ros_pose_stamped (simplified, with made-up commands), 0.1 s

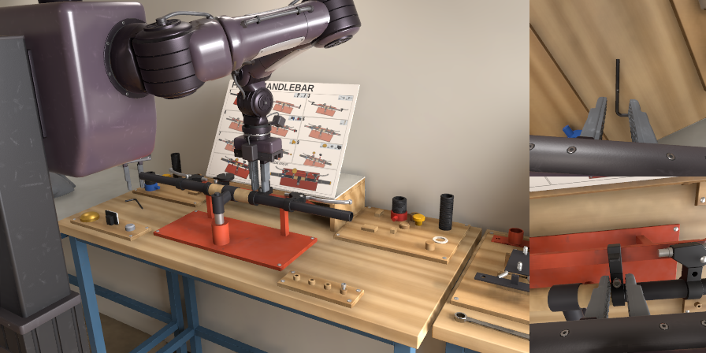R 459 -120 134, 0 0 -100, -1 -100 0, 18. L 487 368 52, -5 -7 -100, -83 56 0, 27. Base. Camera -479 -784 545, 78 54 -32, 55 -83 -5
right_pose: {position: {x: 0.4587, y: -0.1197, z: 0.1337}, orientation: {x: 1.000, y: -0.003, z: 0.000, w: 0.001}}
right_gripper: {position: 0.0184}
left_pose: {position: {x: 0.4872, y: 0.3680, z: 0.0521}, orientation: {x: 0.466, y: -0.884, z: 0.019, w: 0.040}}
left_gripper: {position: 0.0266}
base: {forward: 0.0000, left: 0.0000, turn_left: 0.000}

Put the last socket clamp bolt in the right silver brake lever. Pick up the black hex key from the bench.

right_pose: {position: {x: 0.4587, y: -0.1194, z: 0.1393}, orientation: {x: 1.000, y: -0.004, z: -0.001, w: 0.001}}
left_pose: {position: {x: 0.4872, y: 0.3679, z: 0.0522}, orientation: {x: 0.466, y: -0.884, z: 0.018, w: 0.040}}
